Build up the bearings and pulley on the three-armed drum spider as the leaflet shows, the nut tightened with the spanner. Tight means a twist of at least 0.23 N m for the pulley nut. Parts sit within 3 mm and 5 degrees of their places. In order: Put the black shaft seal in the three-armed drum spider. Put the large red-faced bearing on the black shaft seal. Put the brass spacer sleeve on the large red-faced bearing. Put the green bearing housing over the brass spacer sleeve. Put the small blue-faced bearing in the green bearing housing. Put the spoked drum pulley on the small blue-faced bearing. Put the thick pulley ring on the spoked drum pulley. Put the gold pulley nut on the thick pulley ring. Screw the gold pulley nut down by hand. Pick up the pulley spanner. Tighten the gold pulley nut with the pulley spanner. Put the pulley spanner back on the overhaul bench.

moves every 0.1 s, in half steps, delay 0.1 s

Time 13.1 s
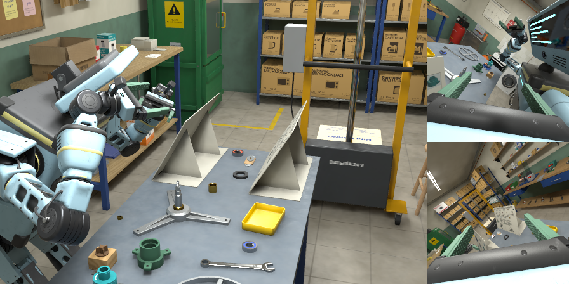C521 R462598593580507560552540425110e410654511 L445639684494507400408460503110e405696758

hold
B500501501
B500505502
B499511504
B498516507
B498520510
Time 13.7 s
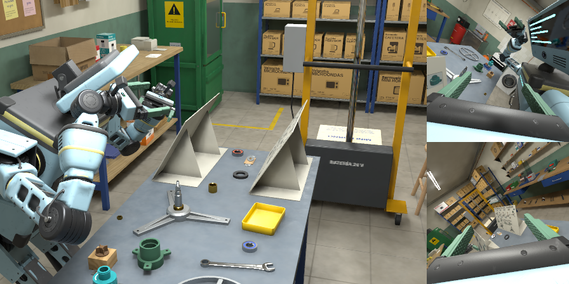C521 R462598595579507560553541425110e412654514 L445639686495508400408460502110e404696761

B497524511
B497528513
B497532514
B496534515
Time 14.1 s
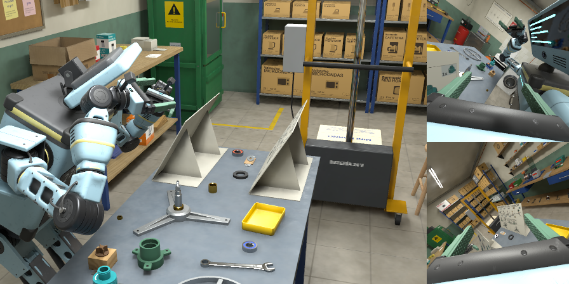C521 R465598609577507563555541427110e417654526 L445639700498507400408460499110e402696772

B496535516
B496536517
B496537517
B496536516
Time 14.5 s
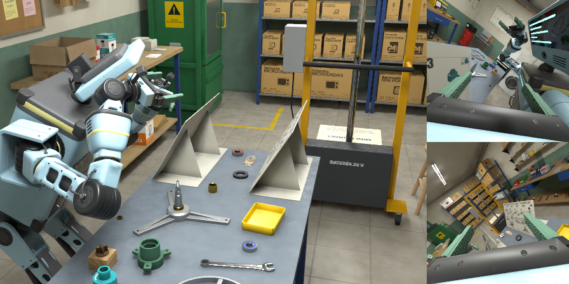C521 R469598630574507567559540430110e425654544 L444639720503507400408460494110e398696790

B496535516
B496532515
B497530514
B497526512
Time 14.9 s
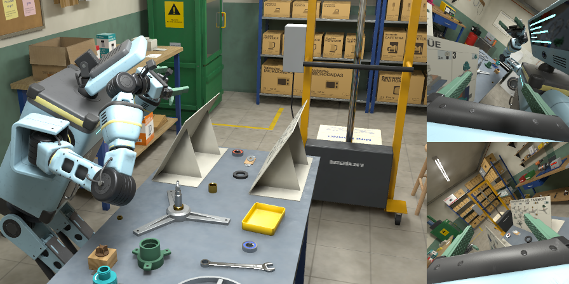C521 R471598651571508570562540433110e432654563 L442639739508507401409460490110e392696807

B498523510
B498518508
B499513506
B499508504
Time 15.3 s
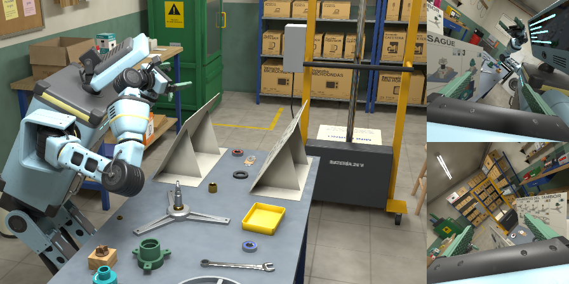C521 R473598665569508572564540435110e436654576 L441639752511507401409460487110e389696818

hold
hold
hold
hold
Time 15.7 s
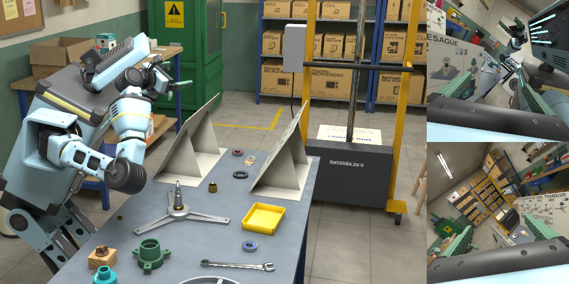C521 R473598668568507573565540435110e436653578 L440639755512507401409460486110e388696820

hold
R516522513493498503500
R534548526488494508500
R550568537482492511500
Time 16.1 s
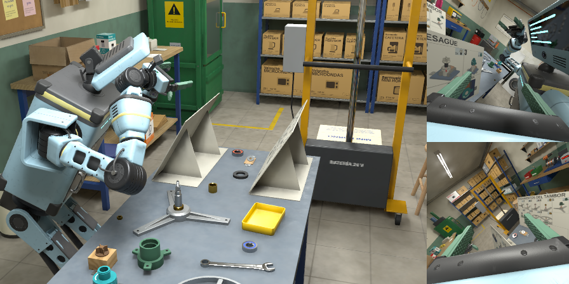C521 R474600668568509573565540435110e437654579 L440639755512507401409461486110e388696820

R557580543478490510500
R559584545476488512500
R559586545476488512494
R559584545474490512500
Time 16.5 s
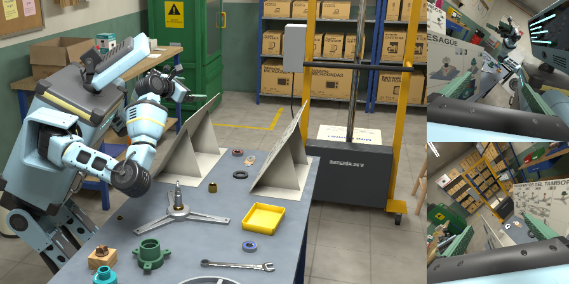C521 R486617677560526575567535434110e440658584 L440639755512507401409460486110e388696820

R557586543474490510489
R557584543474490510500
R560584541474490510492
R559582543472490507500
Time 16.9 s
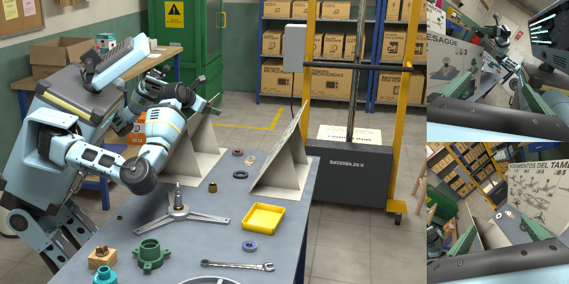C521 R499635687551546573569528434097e445659593 L440639755512507401409460486110e388696820

R557584543473490505493
R558582541473490503500
R560582539473490503494
R560582541473490503500
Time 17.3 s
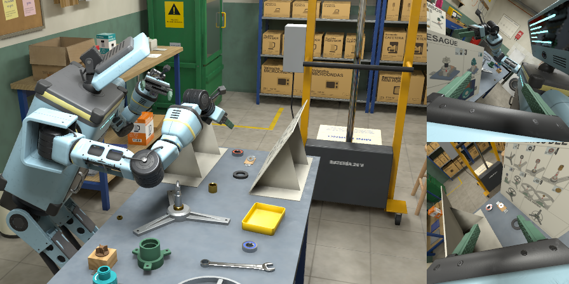C521 R512654696542562566574518435082e450658605 L440639755512507401409460486110e388696820

R560582541471490503500
R553588536473490501500
R542592528478492500500
R530594515482494499500
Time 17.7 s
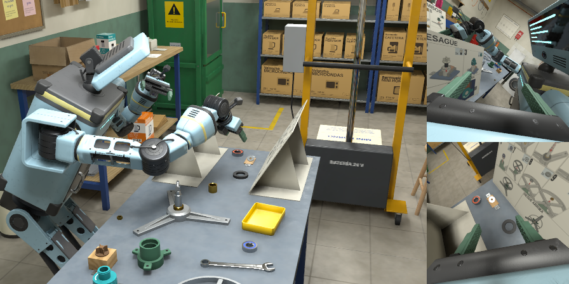C521 R524673704535576555579508439076e453656622 L440639755512507401409460486110e388696820

R517588507488496498500
R508572503492498499500
R504552501494500499500
R502534500
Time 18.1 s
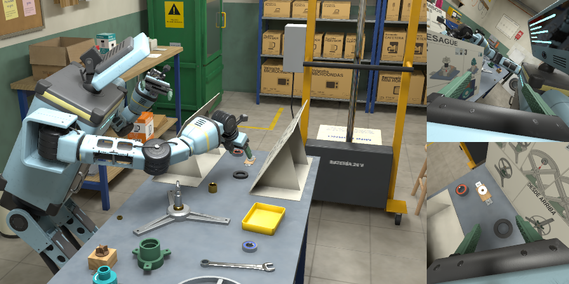C521 R528692706533581548581501442076e453660630 L440639755512507401409460486110e388696820

R500522500498500500500
R500510500
hold
hold
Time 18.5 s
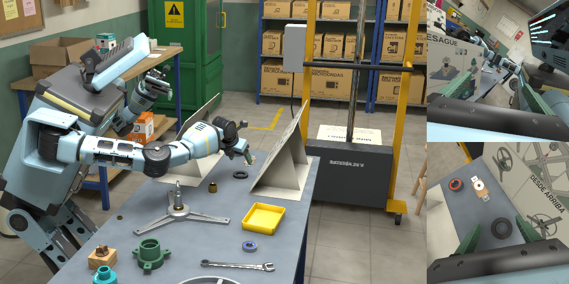C521 R528697706533582546581500442076e452662631 L440639755512507401409460486110e388696820

hold
R500522500
R500544498
R501550496
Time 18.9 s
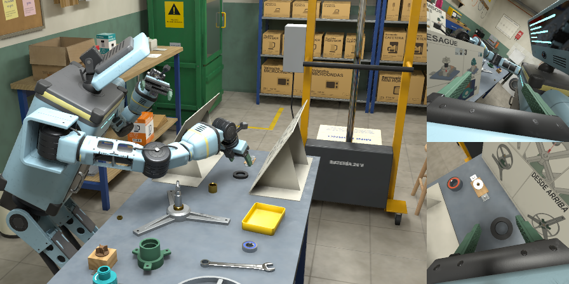C521 R528700706533582546581500442076e452663631 L440639755512507401409460486110e388696820

R503540496
R500532498
R500524500
R500518500
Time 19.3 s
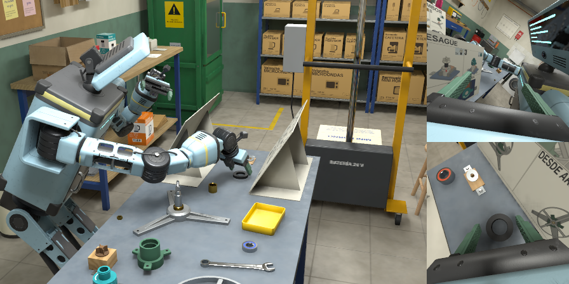C521 R528708706533582547581500442076e451667631 L440639755512507401409460486110e388696820

R500516502
R500510500
hold
hold
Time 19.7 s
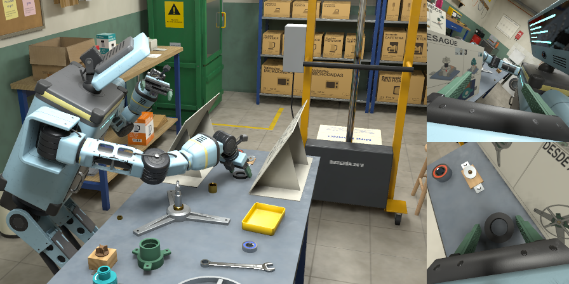C521 R529711706533582547581500442076e451669632 L440639755512507401409460486110e388696820

R500500500500500500472
hold
hold
hold
hold
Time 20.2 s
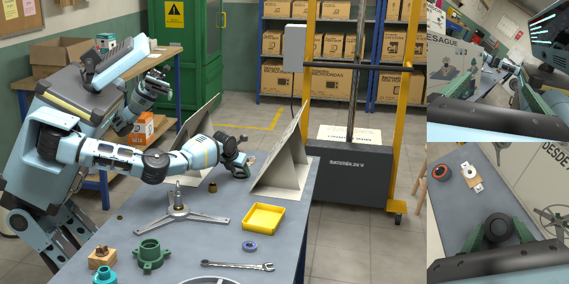C521 R529711706533582546581500442061e451669632 L440639755512507401409460486110e388696820

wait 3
R500470500500502500500
R498436498500504500500
R494410489500506500500
R485402479500506500500
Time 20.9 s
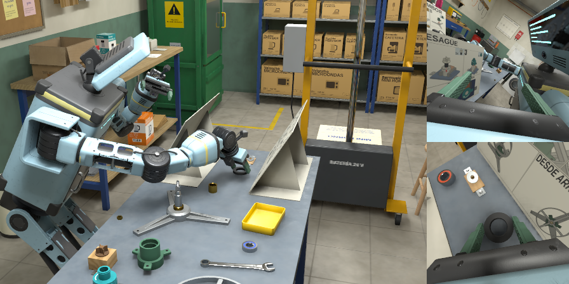C521 R529704706534582546580500441060e451666630 L440639755512507401409460486110e388696820

R471412456500510500500
R457434435500512500500
R447460420502514500500
R442476413502514502500
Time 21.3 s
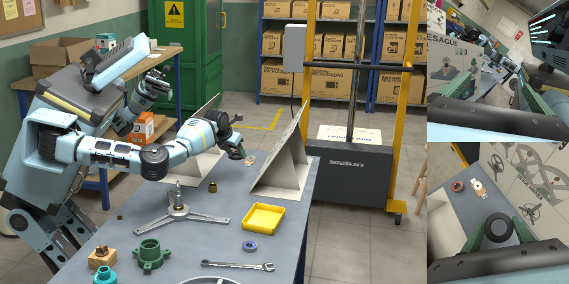C521 R522686697538582543576499435060e452660617 L440639755512507401409460487110e388696820

R439482408500514502500
R439482408500514502500
R437484408500514502500
R437484408500514502500
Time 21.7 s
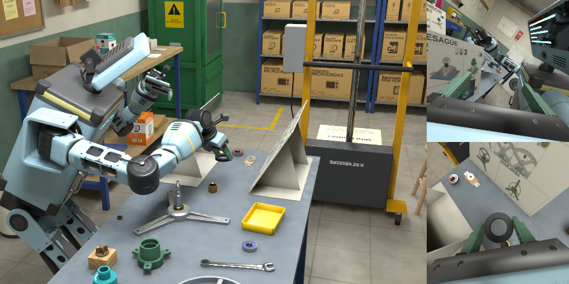C521 R509681678543581539568500427060e445661596 L440639755512507401409460486110e388696820

R439482408500512502500
R439482408500514502500
R439484408500514502500
R439484408500514502500
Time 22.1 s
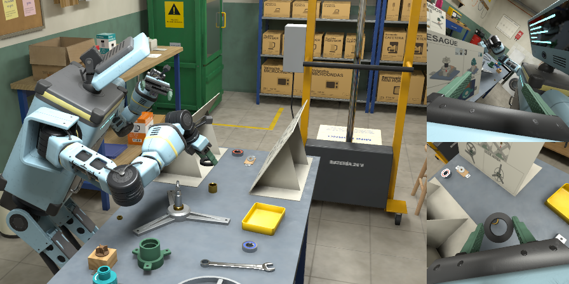C521 R496676658546582535560500420060e434661577 L440639755512507401409460486110e388696820

R437482408500514502500
R439482410500514500500
R442486415500514500500
R448490424500512502500
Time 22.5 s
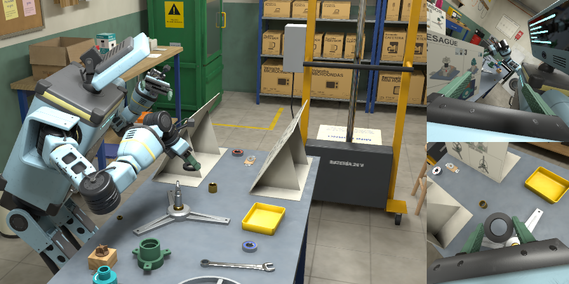C521 R482672638550581530551500414060e418659562 L440639755512507401409460486110e388696820

R460498440500510502500
R473508459500510502500
R486514477500508500500
R496516489500504500500
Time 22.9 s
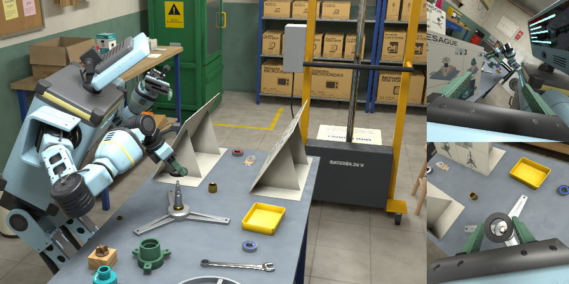C521 R473672625552582525544500410060e404656553 L440639755512507401409460486110e388696820

R499510496
hold
R500500500
hold
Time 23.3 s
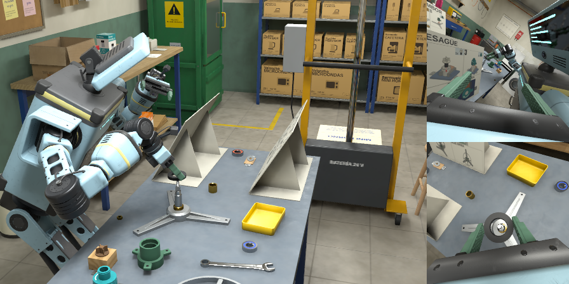C521 R472674624552582524542500409060e401656552 L440639755512507401409460486110e388696820

R500502500
R502512500
R502524500
R502526500
R502524502
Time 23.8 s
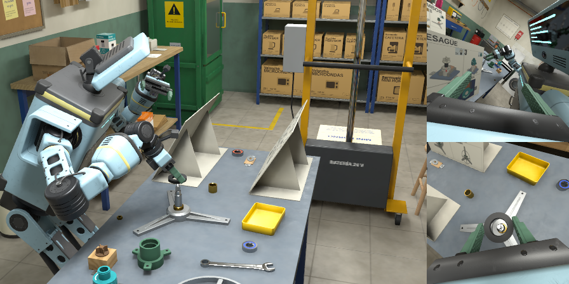C521 R472677624552582524542500409060e401657552 L440639755512507401409460486110e388696820

R502536502500502500500
R500552500
R500564500
R500568500
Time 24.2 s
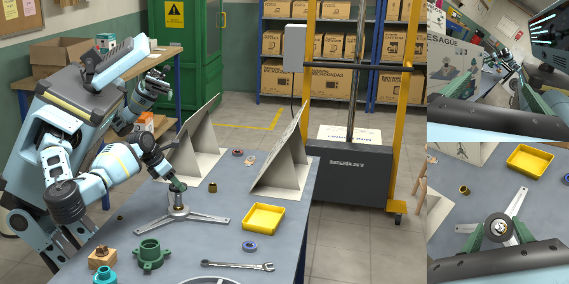C521 R472686624552582524541500409060e399660552 L440639755512507401409460486110e388696820

R500562500
R500550500
R500538500e494502499
R500528500e496500499
